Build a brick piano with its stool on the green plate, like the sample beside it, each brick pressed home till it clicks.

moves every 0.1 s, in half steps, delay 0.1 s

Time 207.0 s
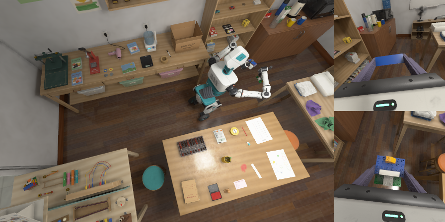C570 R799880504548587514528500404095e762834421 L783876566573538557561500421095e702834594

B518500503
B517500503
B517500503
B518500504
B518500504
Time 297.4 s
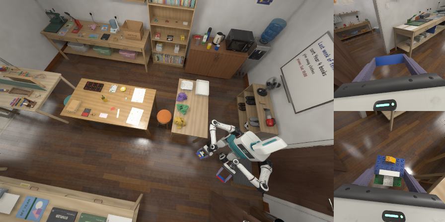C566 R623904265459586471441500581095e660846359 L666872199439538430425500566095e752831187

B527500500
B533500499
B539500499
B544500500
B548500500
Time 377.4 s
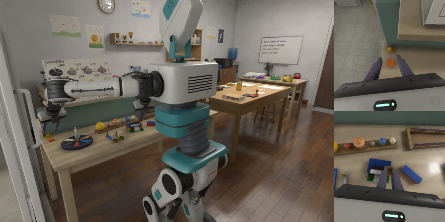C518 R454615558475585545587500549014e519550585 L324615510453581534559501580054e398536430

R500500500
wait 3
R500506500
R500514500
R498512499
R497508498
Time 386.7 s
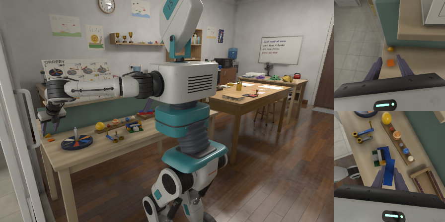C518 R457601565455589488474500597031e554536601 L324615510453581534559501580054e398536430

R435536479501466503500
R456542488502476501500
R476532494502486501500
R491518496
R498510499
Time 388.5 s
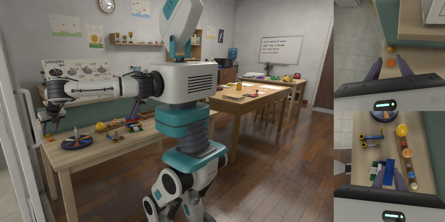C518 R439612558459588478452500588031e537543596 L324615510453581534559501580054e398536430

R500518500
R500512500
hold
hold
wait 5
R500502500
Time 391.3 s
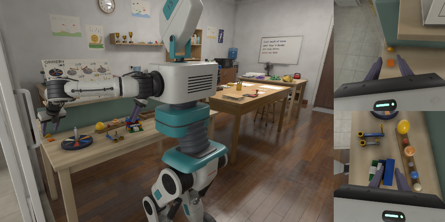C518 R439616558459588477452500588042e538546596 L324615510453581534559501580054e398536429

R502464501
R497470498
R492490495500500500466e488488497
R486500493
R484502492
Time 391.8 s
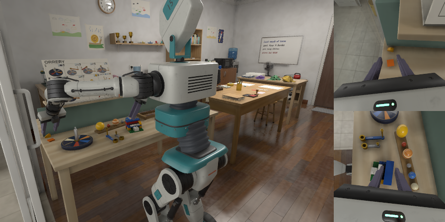C518 R438611557459588477452500588042e536542596 L324615510453581534559501580054e398536429

R482500491
R482500491
R484504492
R488510492
R497520498501500498500
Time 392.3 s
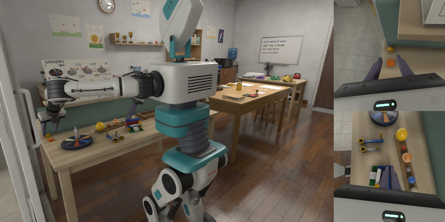C518 R433612555459588477452500588005e532543594 L324615510453581534559501580054e398536429

R502528501
R505536503502500497500
R508544505502500494500
R510542507
hold
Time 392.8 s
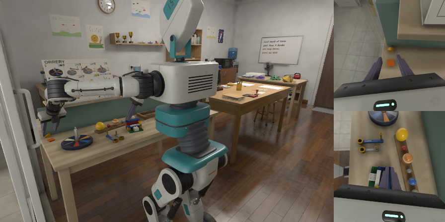C518 R433613554458588477452499587005e531544594 L325615510453581534559501580054e398536430

hold
hold
R505528503501500496500
R503512502
R502502501501500498500
R502492501
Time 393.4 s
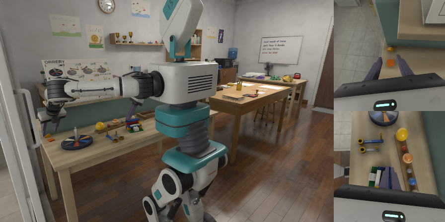C518 R433613554459588477452500588005e532544594 L324616510453581534559501580054e398536430

R502488501
R502488501
R518494509
R535498520
R547502526
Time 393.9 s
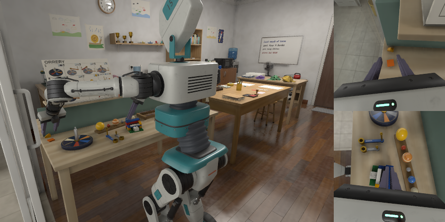C518 R437611557458588478452500588005e536543596 L324615510453581534559501580054e398536429

R547506526
R531518518499500497500
R514530507
R506534502502500497500
R508544503
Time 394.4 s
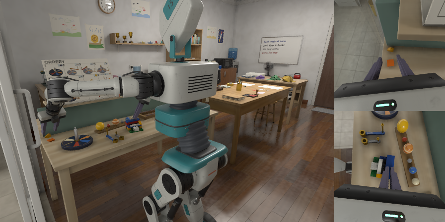C518 R444613560458588477452499588005e543544598 L324615510453581534559501580054e398536429

R506540502
R506540502500500493500
hold
hold
R502526501501500496500
R500510500499500497500
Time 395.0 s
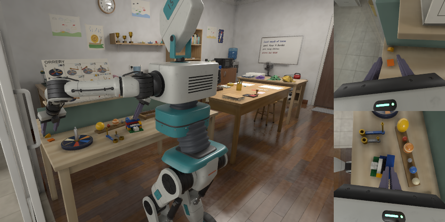C518 R444614561458588478452499588005e543544598 L325615510453581534559501580054e398536430

R498500499
R498490499500500500500
R498486499
R497488498
R482496488e480492494
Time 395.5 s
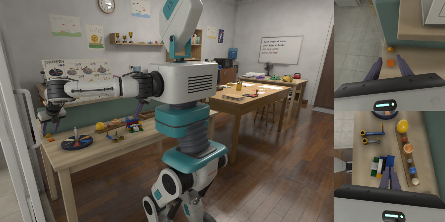C518 R444612560459588477452500588005e542543598 L324615510453581534559501580054e398536429

R464500479e463494487
R454502475
R456504476
R474516485
R492528497501500498500
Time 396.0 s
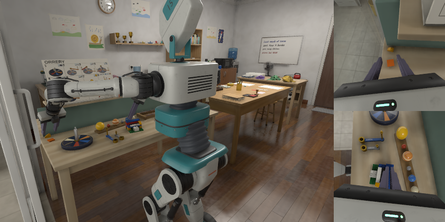C518 R434612555459588477451500587005e532544594 L324615510453581534559501580054e398536429

R501532503
R505538503502500497500
R507540504
hold
hold
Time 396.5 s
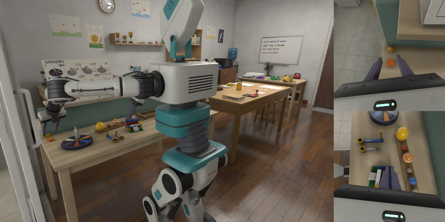C518 R433614555458588477451499587005e532544594 L325615510453581534559501580054e398536429

hold
L497524501
L497544501
L497556501
L499554502
L499542502
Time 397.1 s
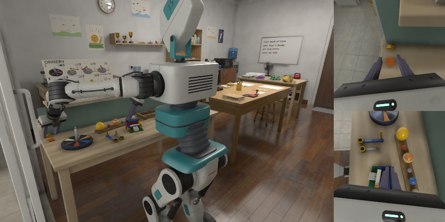C518 R433614555458588477451499587005e532544594 L325624510453581534559501580054e398540432

L497524501
hold
L497506501
L497506501501500498460
L497506501500500500460
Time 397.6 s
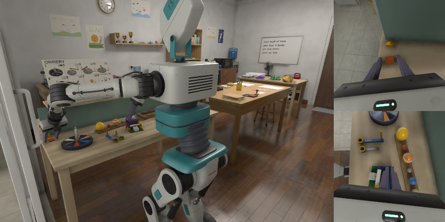C518 R433614555458588477451499587005e532544594 L325628510453581535560500580053e398541433

L497506501498500499460
L499506504498502499460
hold
L498506503500500500500
hold
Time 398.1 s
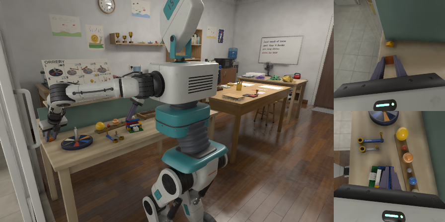C518 R433614555458588477451499587005e532544594 L325628510453581535560500580031e398541433

hold
R503524502501502496500 L499490502
R500510500499502497500 L501470503
R500498500 L508440505
R500488500500500500500 L519420508500502500500
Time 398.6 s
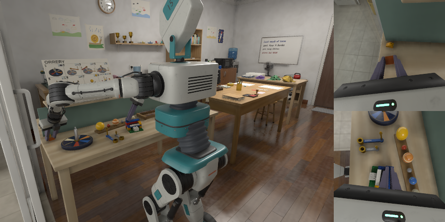C518 R433614555459588477452500588005e532544594 L325623510453581535560500580031e398539430

R501476503 L536412511500504500500
R508470510500504500500e502492504 L552416515498506499500e508468469
R521460526500512500500e526470515 L568434521498506499500
R535454545500520500500 L580456524501508498500
R548460562500528500500 L592478527501510498500
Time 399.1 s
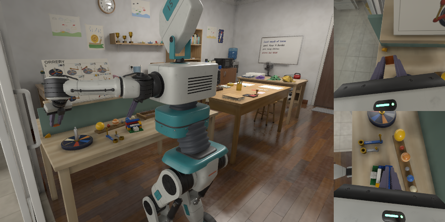C518 R435607557458588479456500590005e535540596 L336603513454581536563501578031e400533423

R560478573500532500500 L602494531500510500500
R566490582500536500500 L605500533500510500500
R568496583500536500500 L606502531499512497500
R568500583500536500500 L606502531499512497500
R568502583501538498500 L606502531500510500500
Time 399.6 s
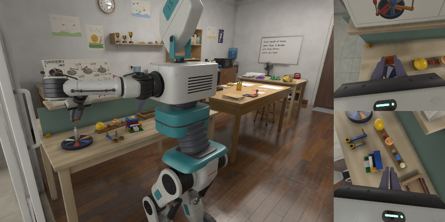C518 R453600580453588494488500599005e560535602 L367600522459581541571500571031e401532421

R569502584499538497500e571492501 L606502531500510500500e492494531
R568500583498536499500e570492498 L606502531500512500500e490492534
R564498581500534500500e567494496 L605500533500512500500e489496543
R560496573501532498500 L605502533499510497500e488498554
R544496553501526498500 L604502535499510497500e487496563
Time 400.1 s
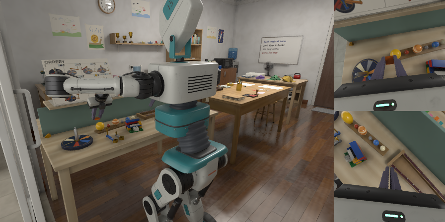C518 R470600600453588509520501598005e576534601 L393600530462581545577501564031e398531428

R529496533500516500500 L603500536500512500500e492496578
R513498516 L602502541500512500500e494492589
R504502505501502498500 L600504544500512500500
L600506542501510498500
L601514533501510498500
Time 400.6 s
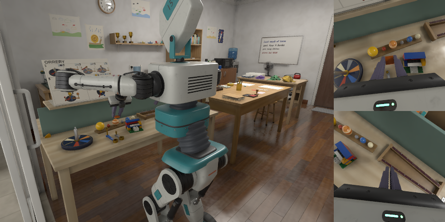C518 R477599608456588515533500594005e582533600 L424600542467581549584500555031e397531457

R500500500 L596524522500510500500e517518590
L588534512500508500500e520520583
L564538504501506498500
L542536499500504500500
L520526499
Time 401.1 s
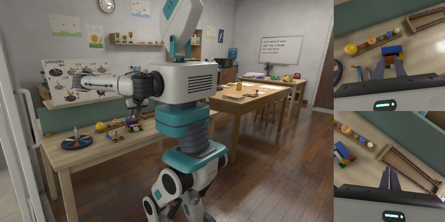C518 R477599608456588516533500594005e582533600 L446608546471581551587500549031e402537476

L506516502
L500508500
hold
hold
hold
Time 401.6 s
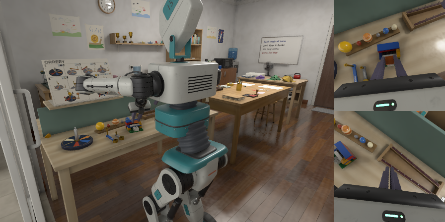C518 R477599608456588516533500594005e582533600 L448611546471581551587500548031e403539477

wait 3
L500516500
L500530500
L500536500
L500534500499502497500
L500520500
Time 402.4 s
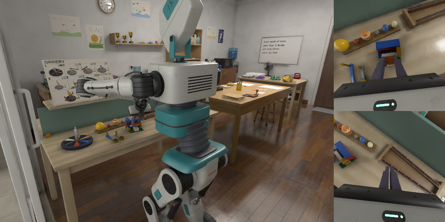C518 R477599608456588516533500594005e582533600 L448618546472581551588500548031e403544476

L500506500500500500500
hold
hold
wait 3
L500502500
hold
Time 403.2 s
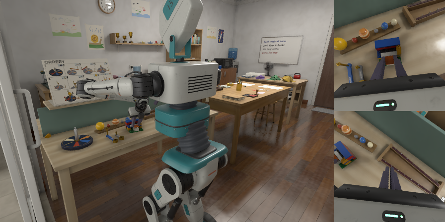C518 R477599608456588516533500594005e582533600 L448619546472581551588500548031e403544476

L499504502
L498506503
L499506502
L500506500e502498504
L501512498e502502504
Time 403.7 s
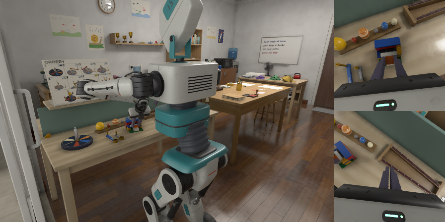C518 R477599608456588516533500594005e582533600 L448620546472581551588500548031e403545477

L502518497e504506505
L502524497497500498500e502510501
L503528495
hold
hold
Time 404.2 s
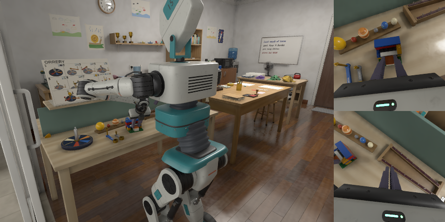C518 R478599608456588516533500594005e582533600 L448621546471580552588500548031e404545477

L502514497495500497500
L500504500497500498511
L500500500
hold
hold
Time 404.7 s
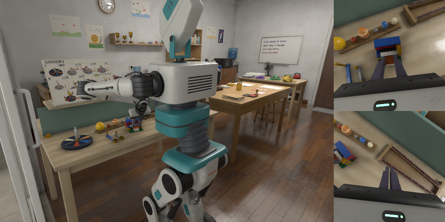C518 R477599608456588516533500594005e582534600 L448621546472581551588500548039e403545477

hold
hold
L501486498
L501474498
L500480500
L499494502500500500460
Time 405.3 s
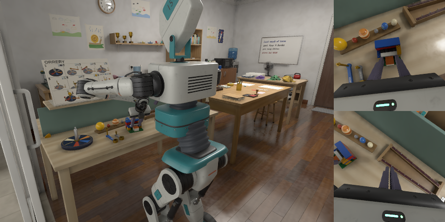C518 R477599608456588516533500594005e582533600 L448618546472581551588500548042e403543477

L498500503500500500460
L497500505500500500460
L497500505
L497502505
L498510503500500500475
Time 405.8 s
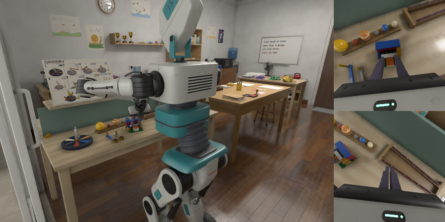C518 R477599608456588516533500594005e582533600 L447618547472581551588500548014e403543477

L500520500
L502526497498500499500e502508504
L503528495
L503530495
hold
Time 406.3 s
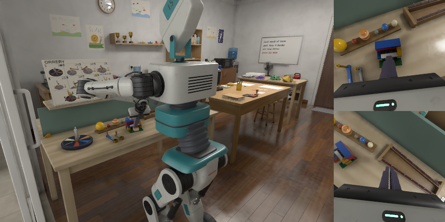C518 R478599608456588516533500594005e582533600 L447620547471580552588500548000e403544477

L503530495493502496500
hold
hold
hold
L501510498495500497500
L500488500497500498500
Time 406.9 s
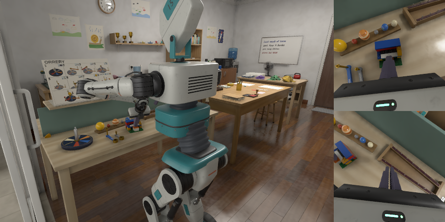C518 R478599608456588516533500594005e582534600 L447620547472580552588500548000e403544477

L499462502
L499442502e497460498
L496450499
L486462500502500501500
L464460500
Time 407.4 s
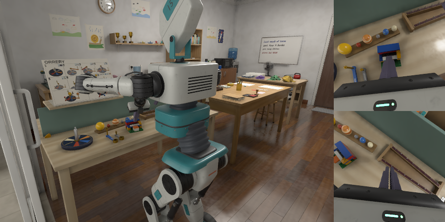C518 R477599608456588516533500594005e582534600 L447610547472581551588500548000e402538476

L443454496502500501540
L423462490502500501540
L408476480503500502540e480480399
L402488471503500502540e485488387
L399496465503500502540e495498387
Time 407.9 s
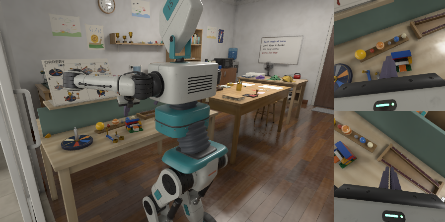C518 R477599608456588515533500594005e582534600 L429600545471580553588500548008e397531457

L399500465503500502500e504504392
L398500466503500502500e510504401
L397498471503500502500
L396500472503500502500
L396502472503500502500
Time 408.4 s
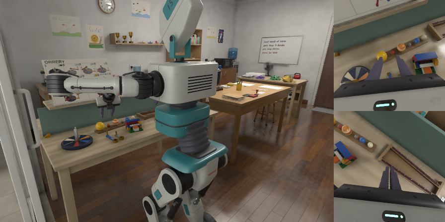C518 R477599608456588516533500594005e582533600 L399599535470577556588500547048e399532425

L394500471503500502500
L396498472503500502500
L396500472505500503500
L396500472
L395498474502500504500e504496493
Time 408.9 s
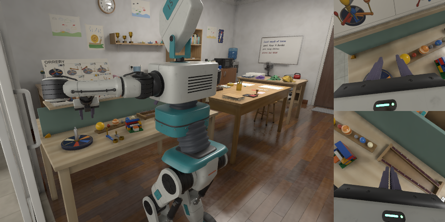C518 R477599608456588516533500594005e582533600 L370600528469575559588499547048e403533415

L397498475504500505500e502494501
L398500473
L396502472503500502500
L399506475503500502500
L406520476503500502500
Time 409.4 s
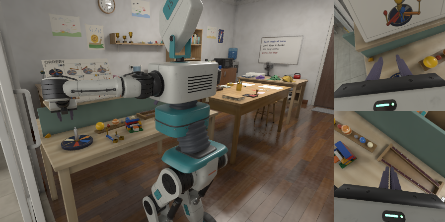C518 R477599608456588516533500594005e582533600 L341600521468572561588499547048e402534418

L412536478502500504500
L422554480502500504500
L434560483
L451550487502498501500
L469534492
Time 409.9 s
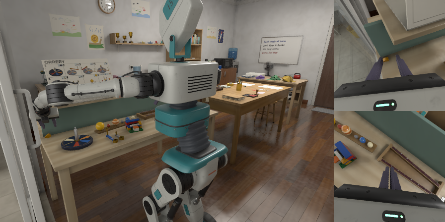C518 R477599608456588516533500594005e582533600 L320612515467570563588499547048e399542430

L486516496501500503500
hold
L498500499
hold
hold
